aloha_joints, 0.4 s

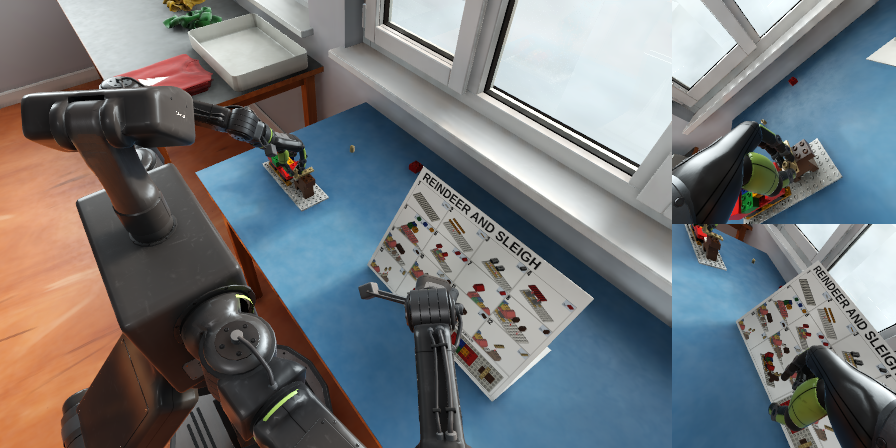R joints 82 82 -83 134 76 -55 21, 380 -243 146, 1 -1 -100, 82 57 0, 22, tips 15 21 124, 15 72 125, 6 43 74, -10 40 66, -21 39 60. L joints 98 84 -110 131 50 -56 60, 414 312 110, 5 -3 -100, -100 1 -5, 6, tips 16 -36 124, 24 -57 126, 6 -57 125, -11 -43 56, -22 -42 51. Torso joints 329. Base. Camera 32 -482 875, 36 55 -75, 82 -57 -2
[1.718, 1.472, -1.912, 2.292, 0.873, -0.969, 1.049, 0.07, 0.016, -0.036, 0.124, 0.024, -0.057, 0.126, 0.006, -0.057, 0.125, -0.011, -0.043, 0.056, -0.022, -0.042, 0.051, 1.426, 1.428, -1.441, 2.333, 1.318, -0.966, 0.369, 0.23, 0.015, 0.021, 0.124, 0.015, 0.072, 0.125, 0.006, 0.043, 0.074, -0.010, 0.040, 0.066, -0.021, 0.039, 0.060, 0.329, 0.000, 0.000, 0.000]

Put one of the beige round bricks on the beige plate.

[1.719, 1.475, -1.911, 2.294, 0.875, -0.970, 1.046, 0.17, 0.016, -0.030, 0.125, 0.024, -0.062, 0.126, 0.006, -0.063, 0.125, -0.011, -0.044, 0.055, -0.022, -0.042, 0.051, 1.426, 1.428, -1.440, 2.333, 1.318, -0.966, 0.369, 0.23, 0.015, 0.022, 0.124, 0.015, 0.072, 0.125, 0.006, 0.043, 0.074, -0.010, 0.040, 0.066, -0.021, 0.039, 0.059, 0.329, 0.000, 0.000, 0.000]
